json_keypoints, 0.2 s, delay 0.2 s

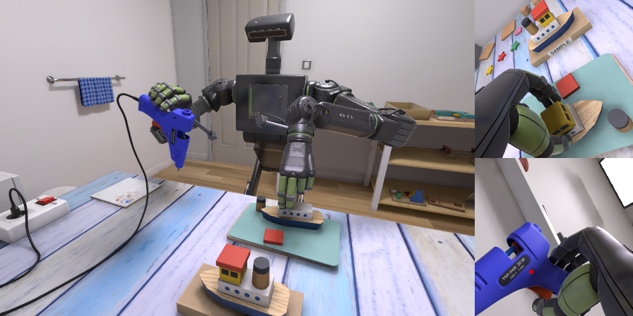R 616 -127 279, 99 -8 -15, 17 54 82, 47, tips 17 7 124, 21 68 125, 4 70 126, -13 72 122, -28 66 109. L 546 163 79, 0 0 -100, -100 -7 0, 46, tips 15 -16 125, 24 -76 125, 6 -76 126, -10 -42 58, -22 -41 53. Base. Camera 1061 222 370, -88 -32 -34, -34 94 0
{"right": {"points": [497.9, -117.1, 297.4, 610.5, -145.2, 251.9, 621.9, -108.7, 307.1], "thumb": [16.5, 6.9, 124.2], "index": [21.1, 68.1, 125.0], "middle": [3.9, 70.1, 125.7], "ring": [-12.8, 72.0, 122.1], "little": [-27.9, 66.3, 108.9]}, "left": {"points": [545.5, 162.8, 199.4, 512.9, 160.4, 79.3, 578.2, 164.9, 79.4], "thumb": [15.4, -15.6, 124.7], "index": [23.8, -75.8, 125.1], "middle": [6.3, -76.4, 125.8], "ring": [-10.0, -41.7, 58.1], "little": [-22.0, -40.8, 52.9]}, "base": [0.0, 0.0, 0.000]}

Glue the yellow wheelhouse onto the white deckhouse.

{"right": {"points": [497.6, -117.4, 297.2, 611.6, -140.8, 258.8, 620.1, -113.8, 299.8], "thumb": [15.5, 23.6, 123.4], "index": [21.1, 62.1, 124.0], "middle": [3.9, 65.1, 124.7], "ring": [-12.0, 70.1, 121.3], "little": [-27.9, 65.1, 108.9]}, "left": {"points": [546.1, 162.9, 209.4, 512.8, 160.4, 89.4, 579.8, 165.0, 89.5], "thumb": [15.5, -15.0, 124.6], "index": [23.7, -77.3, 125.1], "middle": [6.2, -78.4, 125.8], "ring": [-10.0, -40.2, 65.9], "little": [-20.8, -38.3, 57.7]}, "base": [-0.1, 0.2, 0.000]}
